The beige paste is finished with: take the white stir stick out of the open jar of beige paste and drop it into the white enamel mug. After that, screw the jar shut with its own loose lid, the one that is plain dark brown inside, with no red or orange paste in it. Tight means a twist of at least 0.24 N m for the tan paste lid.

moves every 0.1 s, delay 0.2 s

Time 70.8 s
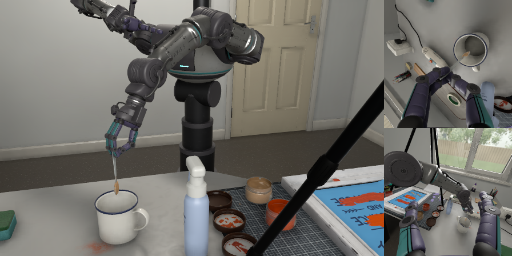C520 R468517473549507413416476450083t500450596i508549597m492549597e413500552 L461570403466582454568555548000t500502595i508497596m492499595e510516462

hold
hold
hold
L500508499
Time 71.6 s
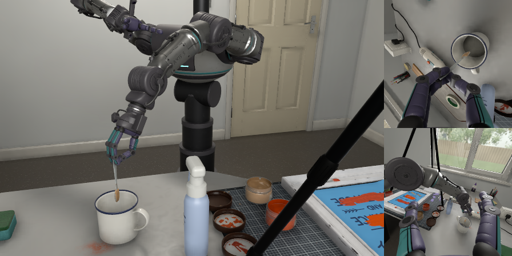C520 R468517473549507413416476450083t500450596i508549597m492549597e413500552 L461578402466582454568555548000t500502595i508497596m492499595e509521461

L500525498
L501513499
hold
L500500500499499500500
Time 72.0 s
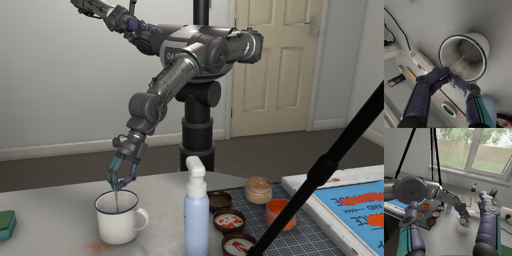C520 R468517473549507413416476450083t500450596i508549597m492549597e413500552 L461589401466582455568555548000t500502595i508497596m492499595e508531460

hold
L500499500500500500500
hold
hold
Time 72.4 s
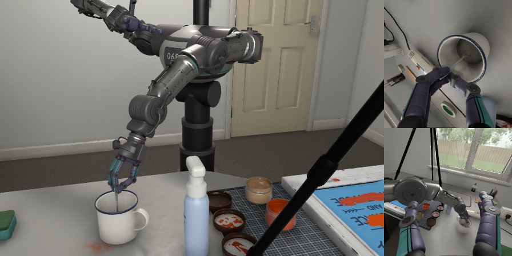C520 R468517473549507413416476450083t500450596i508549597m492549597e413500552 L461589401466582454568555548000t500502595i508497596m492499595e508531460

hold
hold
hold
Li500507497
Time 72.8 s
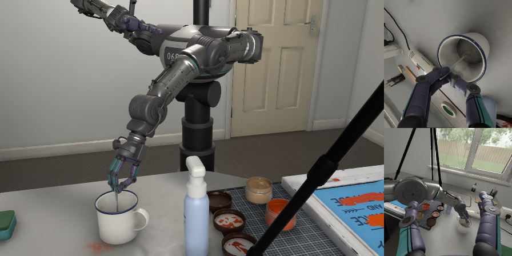C520 R468517473549507413416476450083t500450596i508549597m492549597e413500552 L461589401466582454568555548000t500502595i508497596m492499595e508531460

Lt500497498i500502499m500500499
Lt500507501i500495501m500492501
Lt500511501i500490501m500488501
Lt500512501i500490501
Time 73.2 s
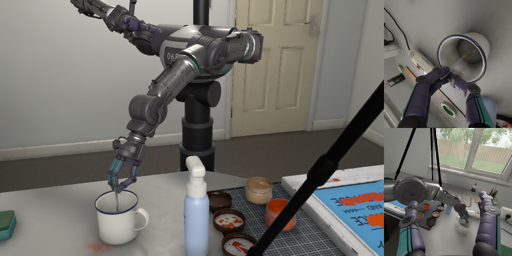C520 R468517473549507413416476450083t500450596i508549597m492549597e413500552 L461589401466582454568555548000t500503595i508496596m492497595e508531460

Lt500508501
Lt500503500i500497500
hold
L500497501t500502500i500498500m500497501
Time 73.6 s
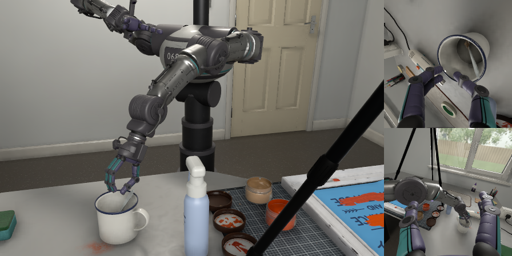C520 R468517473549507413416476450083t500450596i508549597m492549597e413500552 L461589401466582454568555548015t500514596i508487597m492488596e508531460

L501491502t500506500i500494500m500494500
L503484503500499501500t500509500i500491500m500491500
L506479506501497502500t500511500i500489500m500489500
L509479508502494503500t500512500i500488500m500488500
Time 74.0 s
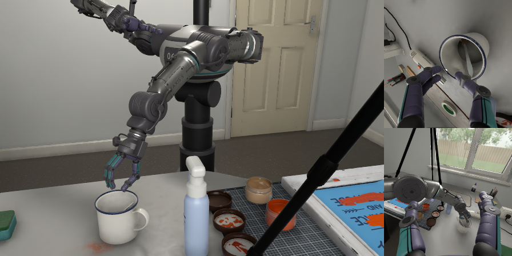C520 R468517473549507413416476450083t500450596i508549597m492549597e413500552 L461585402466582454568556548025t500519596i508482597m492483597e508527460

L512488509503490504500t500512500i500488500m500488500
L514498509504486505500t500512500i500488500m500487500
L516504509505484506500t500512500i500488500m500488500
L516506509505484507500t500512500i500488500m500488500
